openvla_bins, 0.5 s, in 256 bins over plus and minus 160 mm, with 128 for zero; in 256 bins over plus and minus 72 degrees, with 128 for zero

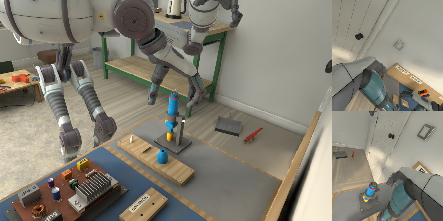R 16 -31 641, -14 80 58, 98 4 18, 91, tips 22 2 155, 33 116 155, 9 111 154. L 176 -349 800, -45 73 -52, -88 -46 12, 119, tips 21 14 152, 30 -130 154, 6 -130 154. Camera 488, 8 -86 -50

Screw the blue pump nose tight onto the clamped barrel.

115 197 127 120 133 127 151 128 138 128 128 120 128 128 125 128 128 128 128 128 128 128 255 128 128 128 128 128 128 128 128 128
